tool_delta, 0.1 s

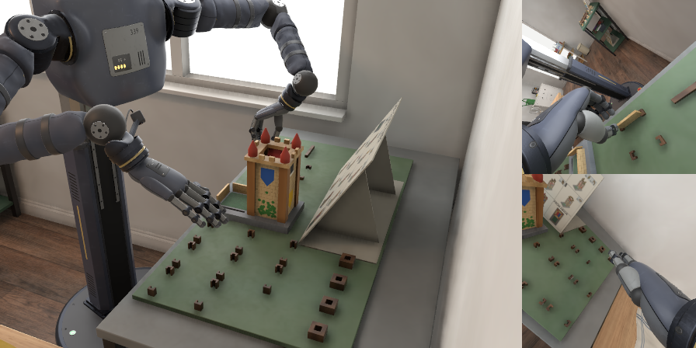R -162 569 851, 1 100 0, 99 -1 -17, 29, tips 56 104 74, 27 143 97, 4 154 102, -17 145 98, -40 123 86. L 29 687 1458, -8 98 -20, 92 -1 -39, 16, tips 15 -31 124, 21 -62 125, 4 -62 125, -12 -63 122, -28 -65 109. Base. Camera 784, 1 48 88, 100 -2 0

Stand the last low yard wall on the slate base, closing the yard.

R500500500500500500501t500500500m500500500r500500500l500499501 L521500514504501514501t500500500i500500500r500501500l500500500
